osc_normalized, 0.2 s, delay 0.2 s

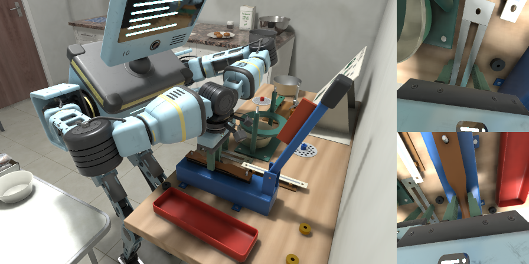R 478 -17 934, -1 0 -100, 20 -98 0, 23. L 397 126 862, 1 0 -100, 20 -98 0, 43. Base. Camera 874 -506 1434, -58 62 -53, 74 68 -1

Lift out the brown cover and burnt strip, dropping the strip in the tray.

[-0.004, -0.003, 0.049, 0.000, 0.000, 0.000, 0.63, 0.000, 0.000, 0.000, 0.000, 0.000, 0.000, 0.29, 0.000, 0.000, 0.000]
